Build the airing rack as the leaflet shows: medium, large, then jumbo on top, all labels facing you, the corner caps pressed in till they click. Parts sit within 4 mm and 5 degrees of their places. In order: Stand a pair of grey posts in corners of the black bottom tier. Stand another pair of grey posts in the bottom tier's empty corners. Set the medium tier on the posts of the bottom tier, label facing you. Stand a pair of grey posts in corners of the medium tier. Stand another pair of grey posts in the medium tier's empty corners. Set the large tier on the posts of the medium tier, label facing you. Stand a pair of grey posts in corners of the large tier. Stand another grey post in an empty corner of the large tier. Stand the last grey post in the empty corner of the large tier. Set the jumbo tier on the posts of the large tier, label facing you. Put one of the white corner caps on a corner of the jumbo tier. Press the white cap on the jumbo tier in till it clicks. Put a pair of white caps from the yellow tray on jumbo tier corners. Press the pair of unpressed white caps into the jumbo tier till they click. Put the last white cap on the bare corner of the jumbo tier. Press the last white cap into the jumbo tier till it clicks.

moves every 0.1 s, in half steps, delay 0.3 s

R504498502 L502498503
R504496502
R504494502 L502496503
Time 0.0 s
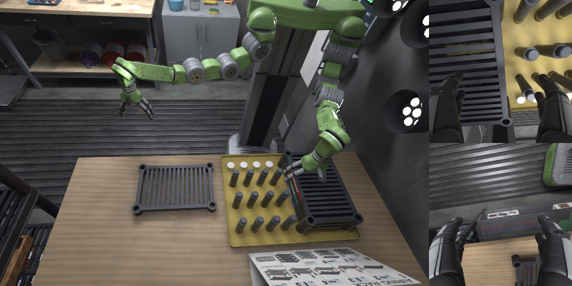C552 R416697451500600500600500493126t518426647i518574647m482574647r482426647e487650476 L604693360500600500400500507126t518574647i518426647m482426647r482574647e633646431

R504492502 L502494503
R504492502e499492498 L504492502e498492497
R502492503 L504492502
R502492503
L502498503
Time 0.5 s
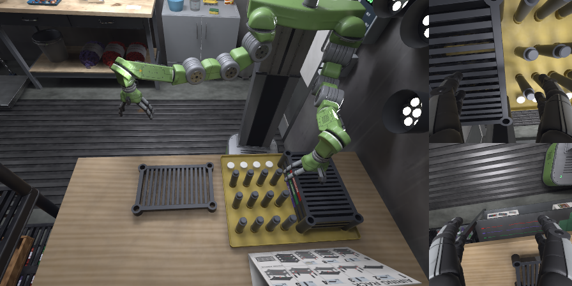C552 R416697451500600500600500493126t518426647i518574647m482574647r482426647e487650476 L604692360500600500400500507126t518574647i518426647m482426647r482574647e633646431

hold
hold
hold
B501498500
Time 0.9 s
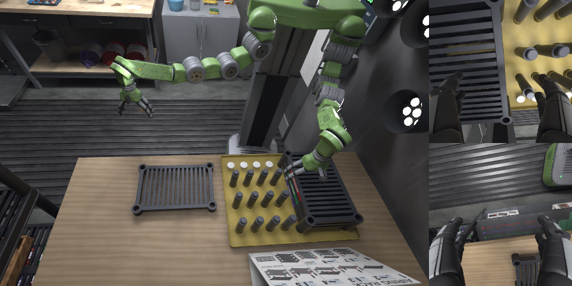C552 R416696451500600500600500493126t518426647i518574647m482574647r482426647e487649476 L604692360500600500400500507126t518574647i518426647m482426647r482574647e633645431

R505498504 B502492501
B504484502
B507475503
B509467503
B511460504
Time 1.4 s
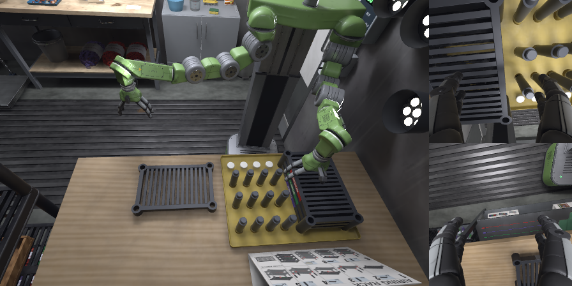C552 R415695450500600500600500493126t518426647i518574647m482574647r482426647e486649476 L604691360500600500400500507126t518574647i518426647m482426647r482574647e632645430

B513455504
B514450505
B515447506
B515446506
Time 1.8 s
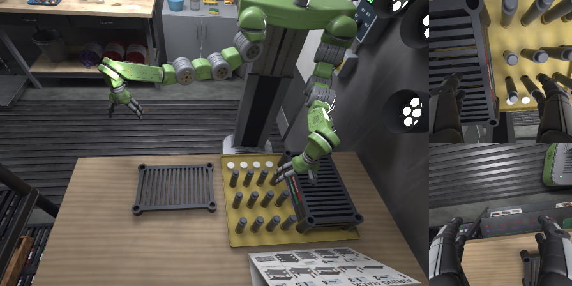C552 R402696446500600500600500494126t518426647i518574647m482574647r482426647e473649472 L591692357500600500400500506126t518574647i518426647m482426647r482574647e619645428

B515446505
B515447505
B514450505
B513454505
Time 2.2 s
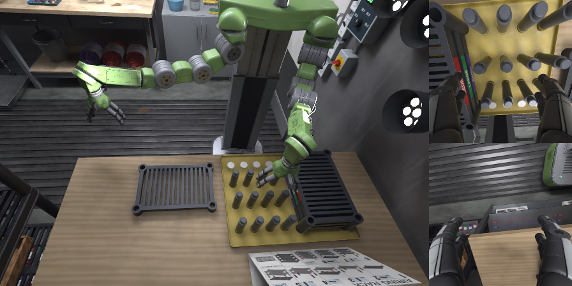C552 R380696438500600500600500495126t518426647i518574647m482574647r482426647e451649465 L571692352500600500400500505126t518574647i518426647m482426647r482574647e598645423

B511460504
B510466504
B507473503
B505481502
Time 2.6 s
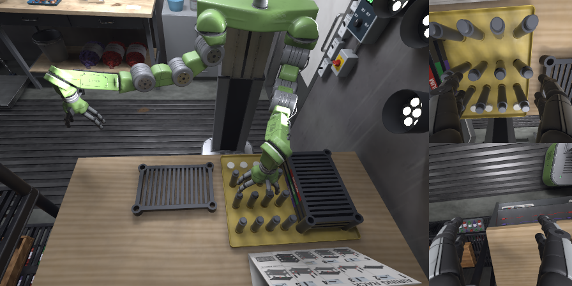C552 R359696430501600500600499497126t518426647i518574647m482574647r482426647e430649458 L551692347500600500400500503126t518574647i518426647m482426647r482574647e578645419

B503490501
hold
hold
hold
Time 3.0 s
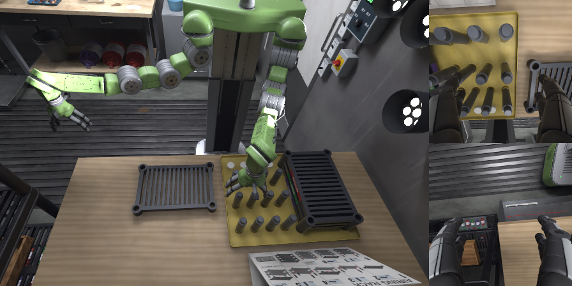C552 R348696425500600500600500498126t518426647i518574647m482574647r482426647e418649454 L541692344500600500400500502126t518574647i518426647m482426647r482574647e567645416

hold
hold
hold
hold
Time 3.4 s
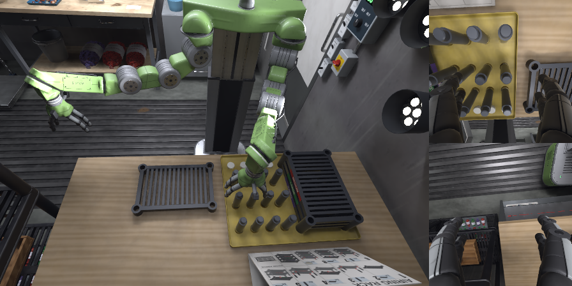C552 R348695424500600500600500498126t518426647i518574647m482574647r482426647e418649454 L541692344500600500400500502126t518574647i518426647m482426647r482574647e566645416

hold
hold
R505494504 L502496503
R502486503e499486498 L502486503e498488497
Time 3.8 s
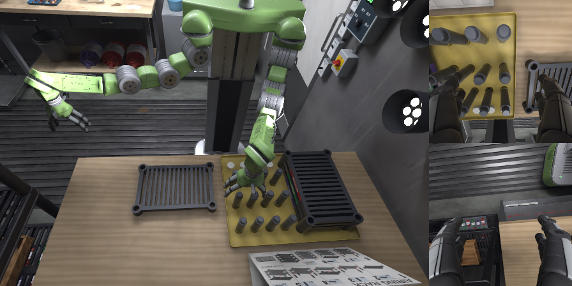C552 R347696425500600500600500498126t518426647i518574647m482574647r482426647e417649454 L540692344500600500400500502126t518574647i518426647m482426647r482574647e566645415

R502476503e499474498 L500474503e498476497
R502462503e499462498 L502464503e498464497
R505454504e498456497 L502456503e498456497
R504442502e498448497 L505446504e498448497
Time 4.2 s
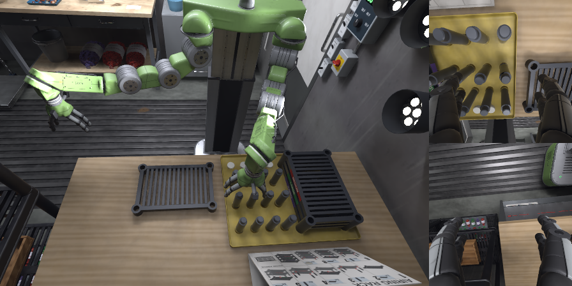C552 R348695425500600500600500498126t518426647i518574647m482574647r482426647e417648454 L540691344500600500400500502126t518574647i518426647m482426647r482574647e566644415

R504442502e498448497 L502442503e498446497
R504450502e498452497 L502450503e498452497
R504456502e499456498 L502456503e498456497
R504456502e499456498 L502458503e498456497
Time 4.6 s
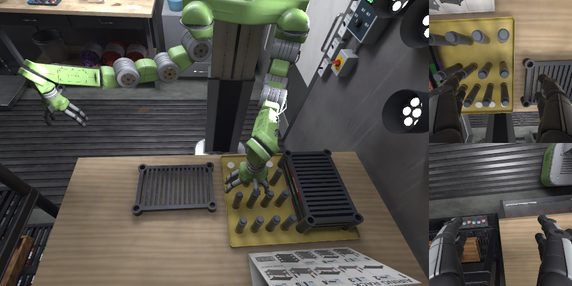C552 R347685424500600500600500498126t518426647i518574647m482574647r482426647e417639454 L540681344500600500400500502126t518574647i518426647m482426647r482574647e566635415

R504454505e499454498 L502456503e498456497
R504452505e499452498 L502452503e498454497
R505454504e499454498 L504454502e498454497
R504452502e498454497 L504452502e498452497
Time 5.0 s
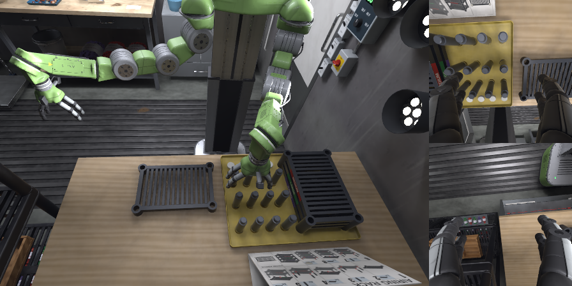C552 R347675424500600500600500498126t518426647i518574647m482574647r482426647e417629454 L540671344500600500400500502126t518574647i518426647m482426647r482574647e566625415

R504456502e498456497 L502456503e498456497
R504456502e499456498 L502458503e498458497
R505456504e499456498 L502458503e498458497
R504454505e499456498 L502454503e498456497
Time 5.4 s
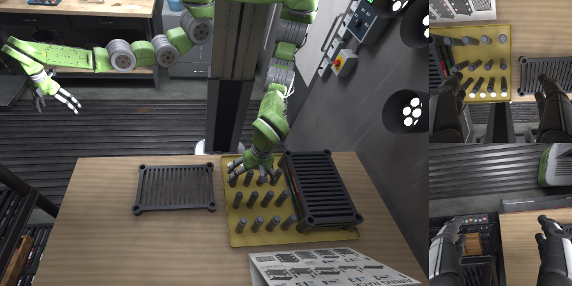C552 R347666424500600500600500498126t518426647i518574647m482574647r482426647e417619454 L540661344500600500400500502126t518574647i518426647m482426647r482574647e566615415

R504458505e498458497 L502458503e498458497
R504466502e498464497 L502468503e497464500
R504478502e499474498 L502480503e497476500
Le499490498
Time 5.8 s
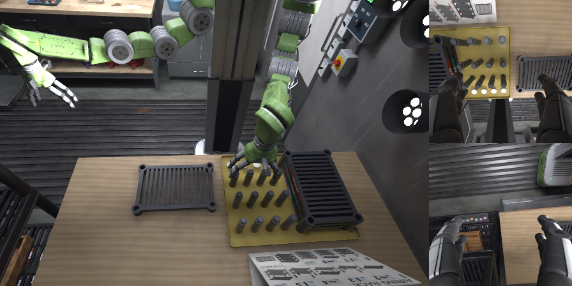C552 R347657424500600500600500498126t518426647i518574647m482574647r482426647e417610454 L540652344500600500400500502126t518574647i518426647m482426647r482574647e566606415

hold
hold
hold
hold
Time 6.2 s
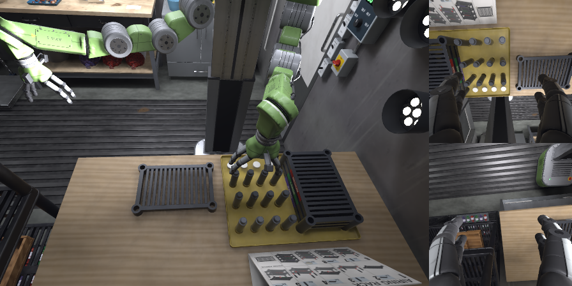C552 R347652425500600500600500498126t518426647i518574647m482574647r482426647e417605454 L540648344500600500400500502126t518574647i518426647m482426647r482574647e566601415

R513494501501496504500t500504500i500496500m500496500r500504500 L503504498496500498500t500496500i500504500m500504500r500496500
R524494495503490508500t500509500i500491500m500491500r500509500 L501512492492502496500t500490500i500510500m500510500r500490500
R546494481507482512500t500512500i500489500m500489500r500511500 L500526480485502493500t500488500i500512500m500512500r500488500
R567494466508472514500t500510500i500489500m500489500r500511500 L499538468477502489500t500490500i500511500m500511500r500489500
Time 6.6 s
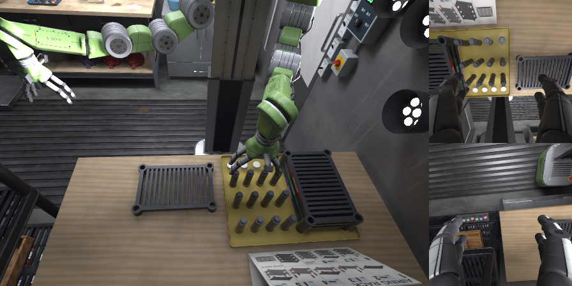C552 R347652424500600500600500498126t518426647i518574647m482574647r482426647e417605454 L540648344500600500400500502126t518574647i518426647m482426647r482574647e566601415

R584498456507466512500t500507500i500489500m500489500r500511500 L499544458472502489500t500493500i500511500m500511500r500489500
R592498453507464510500t500505500i500489500m500489500r500511500 L500544456469502488500t500495500i500511500m500511500r500489500
R595500450509464508500t500505500i500489500m500489500r500511500 L504540455467500489500t500495500i500511500m500511500r500489500
R595500450508462507500t500506500i500489500m500489500r500511500 L505540456467498489500t500494500i500511500m500511500r500489500
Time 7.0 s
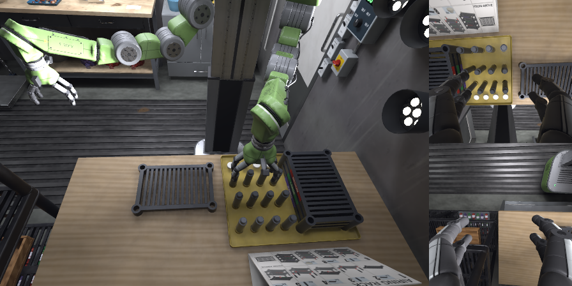C552 R355651420492600503599508511108t518438647i518562647m482562647r482438647e427613452 L540653339506599490400506503107t518562647i518439647m482439647r482561647e564607416

R597502449508462507500t500507500i500489500m500489500r500511500 L508538457466498490500t500493500i500511500m500511500r500489500
R598502448506462508500t500508500i500489500m500489500r500511500 L512538459467498492500t500492500i500511500m500511500r500489500
R599502445505462506500t500509500i500489500m500489500r500511500 L518536460467498492500t500491500i500512500m500512500r500488500
R599504445505462506500t500509500i500488500m500488500r500512500 L523536461467498492500t500491500i500512500m500512500r500488500
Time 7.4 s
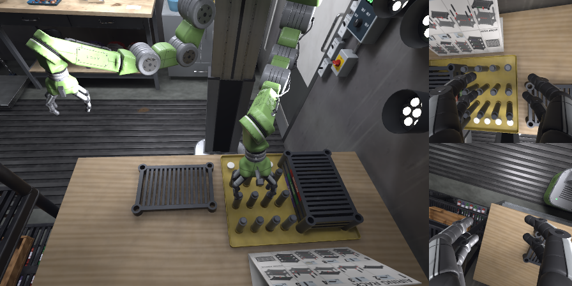C552 R374652409483598505592514538088t518445647i518549647m482549647r482451647e443620449 L540663328514594469401515501087t518555647i518451647m482451647r482549647e562617418

R599504445505464506500t500509500i500495500m500495500r500505500 L526534464467498492500t500491500i500505500m500505500r500495500
R599504445505464506500t500509500i500495500m500495500r500505500 L530534466467498492500t500491500i500505500m500505500r500495500
R595504447505462506500t500511500 L535534470466500490500t500493500i500501500m500501500r500499500
R592508450505462506500t500506499i500487497m500487497r500513497 L540536473466502490500t500493499i500514497m500514497r500486497
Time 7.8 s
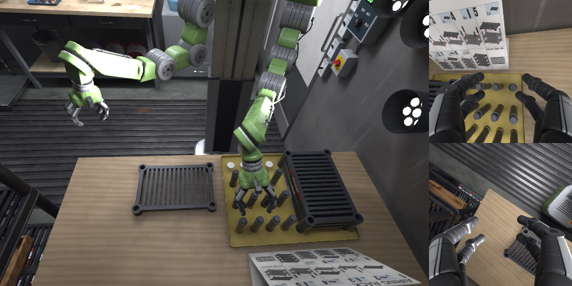C552 R395652398475597503576518562064t518456647i518536647m482536647r482464647e457625448 L544670318520584449402521495063t518544647i518465647m482465647r482535647e562627421

R592508450503462508500t500502499i500498499m500498499r500502499 L542538476467504492500t500498500i500501500m500501500r500499500
R591508451503462508500t500504499i500496499m500496499r500504499 L543536481467506492500t500497500i500502500m500502500r500498500
R589508452503464508500t500502500i500505501m500505501r500495501 L540532483468510494500t500498500i500495501m500495501r500505501
R586508452503464508500 L531526485469512495500i500497500m500497500r500503500
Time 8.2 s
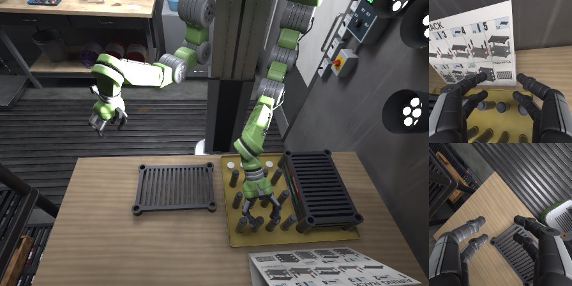C552 R415654386469595498555519581046t518467647i518529647m482529647r482471647e469629447 L550678310526568431404526489048t518534647i518471647m482471647r482529647e565637425

R586510452503462508500 L522520486470516497500
R584512453503462508500 L515514489473520500500t500499500
R582512457502462509500 L508510491476524505500
R582512457500462507500 L502504493478526507500
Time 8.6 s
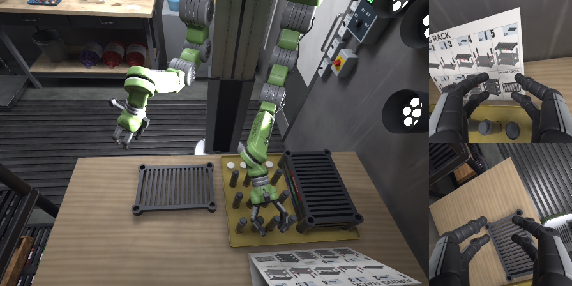C552 R433656375465593492530519593043t518470646i518529646m482529646r482471646e478632446 L558684305524550417404528489044t518531647i518471647m482471647r482529647e570646430

R581512458500462507500 L499502496482526509500
R576512459502464509500 L496500498487528509500
R564510465500470507500 L497496500492526509500
R554508473499474506500 L497496500495522506500
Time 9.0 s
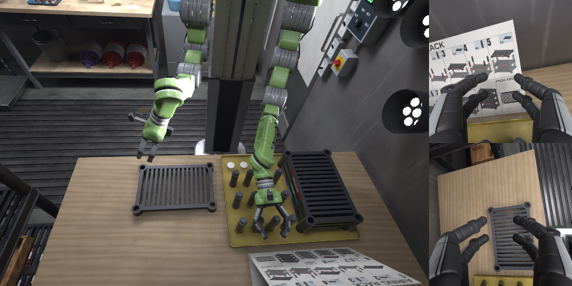C552 R451659364462591484501518598045t518469646i518530646m482530646r482470646e485634444 L559687302508534406403525500045t518531647i518470646m482470646r482530646e575652435

R547508476499476506500 L496496501496520505500
R542508479499478506500 L504490499496514505500
R539508482501480504500 L507488502498512507500
R539508482500480503500 L496490508500518507500e509430468
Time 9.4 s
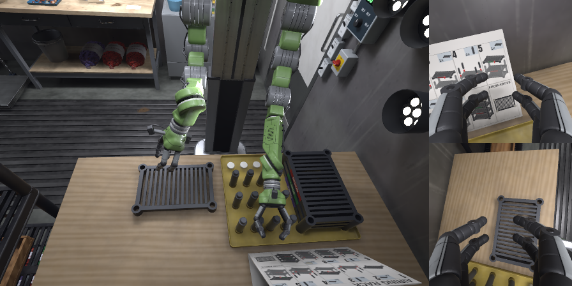C552 R465661356462589476477516596045t518469646i518530646m482530646r482470646e490636443 L558687302489528405403519517045t518530647i518470646m482470646r482530646e579651435

R540508480498480504500 L493498510505520506500e514476485
R549510476498476507500 L498504511509522506500e518492491
R562514469499468508500 L501500514512526503500e522498493
R570516466500464510500 L503498518517528503500e524496495
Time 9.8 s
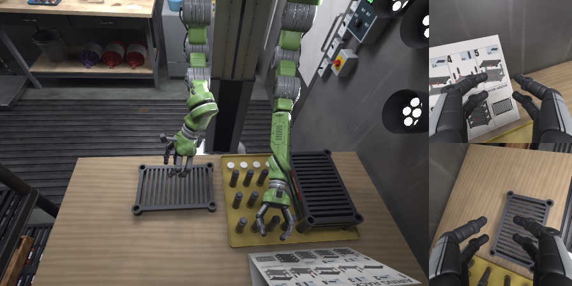C552 R474664351463588470462515591045t518469646i518530646m482530646r482470646e493637442 L557684302478525406405516527045t518530647i518470646m482470646r482530646e581633429

R571518465498462511500e514504492 L507502522518528501500e523490491
R568516465497462510500e521502495 L508500524520526500500e522482489
R568518468496462508500e520508493 L510500527522524496500e519482489
R568518468494462509500 L517500530524520492500
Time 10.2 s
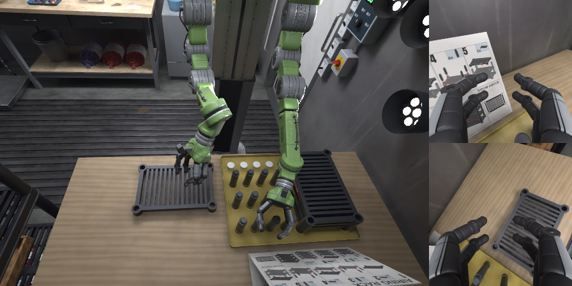C552 R487667344465586462442512581045t518469646i518530646m482530646r482470646e497638440 L557685304461532414411510545045t518530647i518470646m482470646r482530646e586633429

R568520468494462509500 L521496532525518489500
R566520469493462508500 L528494531525518487500
R565522470493462508500 L534494530524514485500
R565524470492462506500 L536496528523510483500
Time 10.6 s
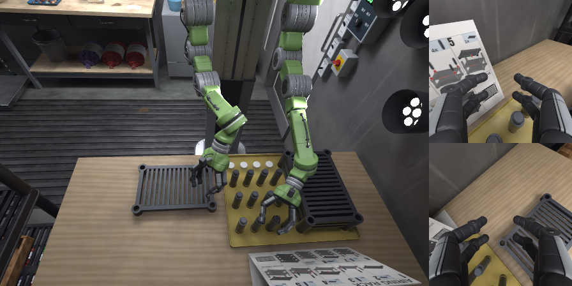C552 R502671336470582451422508561045t518469646i518530646m482530646r482470646e502639439 L559686310448546428420504560045t518530647i518470646m482470646r482530646e590630428

R563526471492462506500 L533500525519508486500
R561528472492462506500 L524512519515506489500
R561530472492462506500 L515524514510504490500
R559534472491462504500 L509526508
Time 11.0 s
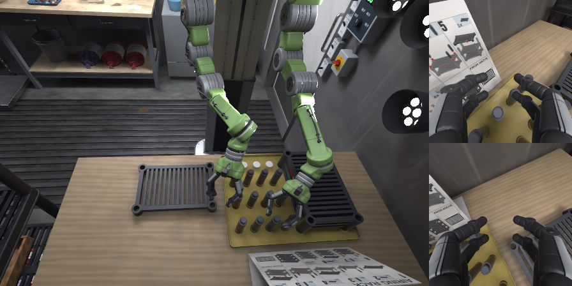C552 R517676328480578441407505537045t518469646i518530646m482530646r482470646e505641438 L566687317447563443427501568045t518530647i518470646m482470646r482530646e593626427

R555538474491462504500 L502518503
R545540480491466502500 L500510503
R532540486493472500500 L498500501500500500500
R517534493494482499500 L498500504
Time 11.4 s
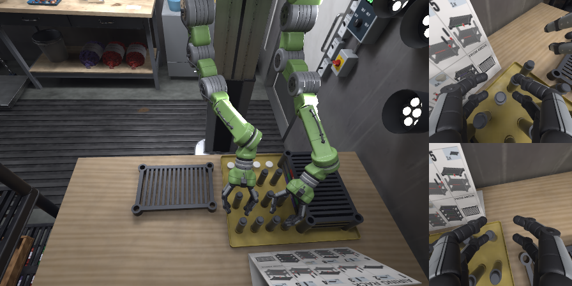C552 R531682321494574433401501510045t518469646i518530646m482530646r482470646e508642436 L570691320450570450429500571045t518530647i518470646m482470646r482530646e594625426

R504524499497490500500
R498510501497494500500
R498502501
hold
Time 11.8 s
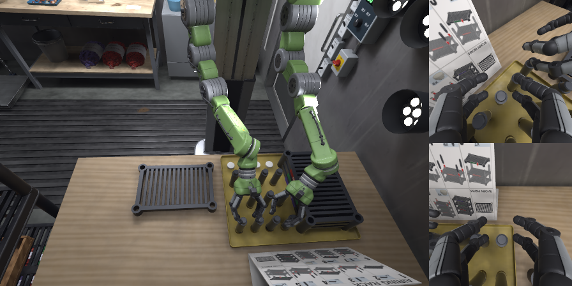C552 R539691318507571430400500490045t518469646i518530646m482530646r482470646e508644434 L570693319450571450429500571045t518530647i518470646m482470646r482530646e595626425

hold
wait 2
R498498504
R496496505 L496496505
hold
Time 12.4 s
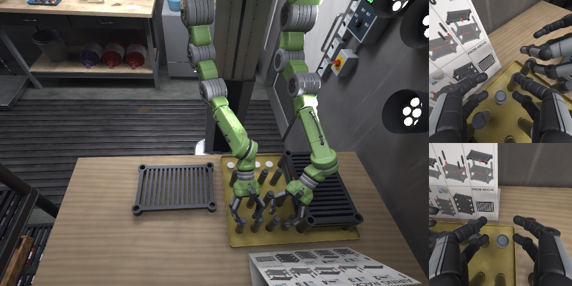C552 R539692317509570430401500488045t518469646i518530646m482530646r482470646e508644435 L570693319450571450429500571045t518530647i518470646m482470646r482530646e595626425

hold
hold
R497514502e501496494 L498512504e499516496
R494530502e501494494 L497528502e499532496
R494546502500502500500 L497544502
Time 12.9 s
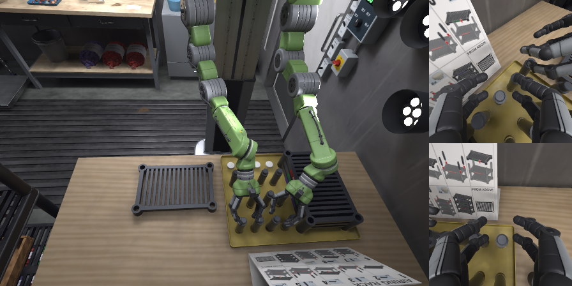C552 R539692318509570430401500488045t518469646i518530646m482530646r482470646e508645435 L570693320450571450429500571045t518530647i518470646m482470646r482530646e594626425

R497552502t500502500i500497500m500497500r500503500 L497548502t500497500i500502500m500502500r500498500
R498542504t500508500i500492500m500492500r500508500 L498538504t500492500i500508500m500508500r500492500
R500524503t500502500i500496500m500496500r500504500 L500522503t500497499i500504499m500504499r500496499
Rt500512497i500483495m500483495r500517495 L500508503t500488497i500518495m500518495r500482495
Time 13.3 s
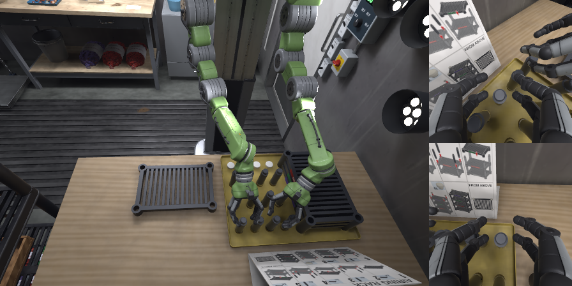C552 R538698318508571430401500488045t518469646i518530646m482530646r482470646e508644434 L570698320450571450429500571045t518530647i518470646m482470646r482530646e594630425

Rt500503500i500497500m500497500r500503500 Lt500497500i500503500m500503500r500497500
R498496504t500503501i500497501m500502501r500500501 Lt500497501i500502501m500498501r500502501
Rt500500501i500499501m500496500r500504500 Lt500499500i500502500m500505499r500495499
Rt500512495i500482493m500479492r500521492 Lt500487495i500519493m500522492r500479492
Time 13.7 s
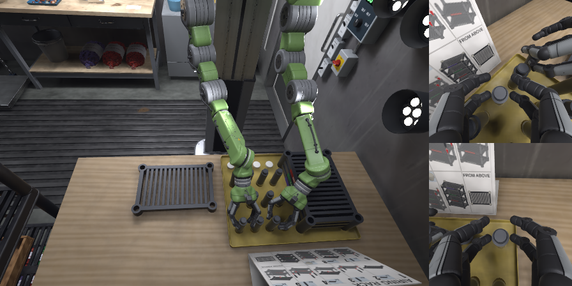C552 R539705317508571430401500489031t518475646i518523646m482523646r482477646e508645434 L570705320450570450429500571030t518524646i518477645m482477645r482523645e594632424

R498498501t500521490i500469484m500466484r500533484 Lt500477490i500533484m500535484r500465484
Rt500517492i500476488m500470486r500530486 Lt500482492i500526487m500532485r500468485
Rt500504499i500493497m500476490r500524490 Lt500511505i500484507m500501501r500499501
R498492504t500489506i500518508m500499501r500501501 L498492504500502500500m500501502r500499502
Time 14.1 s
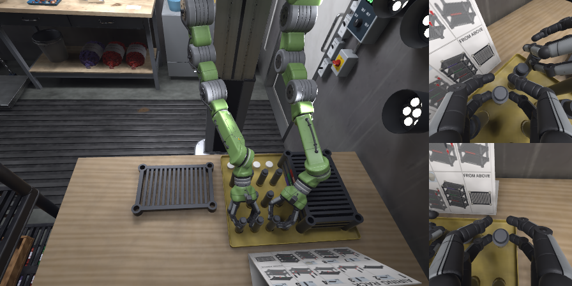C552 R538705318508571430401500488017t518482645i518515645m482522646r482479646e508645434 L570705320450571450429500571016t518517645i518485644m482478645r482522645e594633424

R498480504i500519508 L498484504
R497470502m500498501r500502501 L498472504e499504506
R497464502500504500500i500507502 L498460504r500496500e498510511
R482466506500508500500t500499500r500504500 L492450509500504500500m500504499e497510512
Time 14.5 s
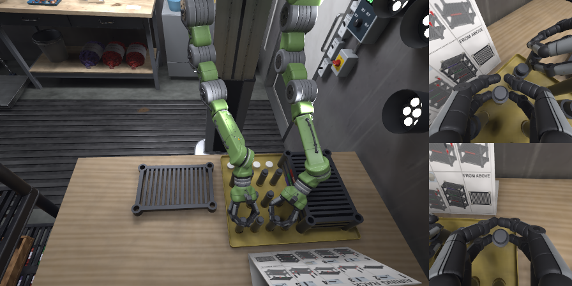C552 R538704318508571430401500489000t518489643i518504640m482521646r482479646e508645434 L570704320450571450430500571012t518516645i518488644m482478647r482522647e594632424

R458474511500514500500m500496500 L485442516500512500500m500505499r500495499e497500510
R429484518500518500500r500505499 L478434524500518500500m500505498
R407484519500522500500m500495499 L470422530500524500500m500506498r500495498
R398488523500524500500r500506498 L463418534500526500500r500494498
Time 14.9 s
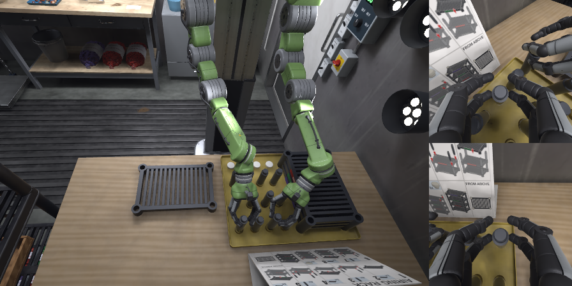C552 R537698318506570429400500491024t518480647i518520647m482522647r482477648e508645435 L569697320449571451431500572023t518520646i518480647m482477648r482522648e594634426

R395486523500526500500m500494498 L460418534500524500500m500506498
R395486523500526500500r500506498 L450428537500520500500r500494498
R395486520500524500500m500493498r500506498 L437440536500514500500m500507498r500493497
R395488520500524503500m500493497r500507497 L423460534501504502500
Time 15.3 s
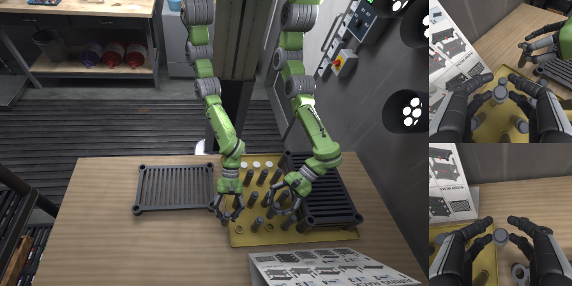C552 R519695321496571429400500506024t518480647i518520647m482522648r482478648e502647441 L563681326442571459442500582023t518520646i518480647m482478647r482522648e593630429

R397490521500526503500 L414480531501494502500
R397490521500526500500m500493497 L408498530500486500500m500508497
R397492521500526500500m500492497r500508498 L407510526500480500500r500492498
R397492521500526500500 L409522522500478500500
